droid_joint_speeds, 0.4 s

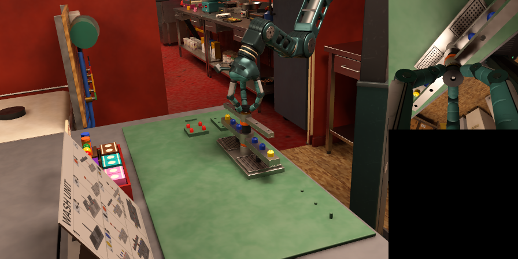R joints -82 35 83 -12 -80 -163, 176 535 1068, 0 0 -100, -45 -89 0, 27, tips 0 -22 152, 18 10 151, -19 11 151. Torso joints 830. Base. Camera -399 1629 1487, 54 -76 -37, -83 -55 -9

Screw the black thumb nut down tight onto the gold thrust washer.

[-0.18, 0.26, -0.51, -0.95, -0.53, 1.67, 0.92, 0.000, -0.006, 0.003, 0.003, 0.001, 0.003, -0.004, 0.002, 0.003, 0.000, 0.000, 0.000, 0.000]
